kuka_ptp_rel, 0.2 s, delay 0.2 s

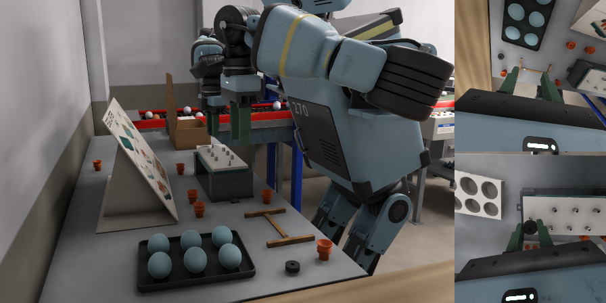R joints 136 41 -113 129 -79 74 69, 367 -158 147, 0 0 -100, -24 97 0, 27. L joints 115 61 -74 114 101 -107 55, 423 307 239, -1 0 -100, -1 -100 0, 46. Torso joints 453. Base. Camera 643 988 404, -26 -93 -27, -96 28 -2

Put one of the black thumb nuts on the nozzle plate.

R: PTP_REL {A1 -1.70, A2 -0.25, A3 -0.97, A4 -0.12, A5 -2.27, A6 -1.05, A7 0.45}
R: GRIP(21.1)
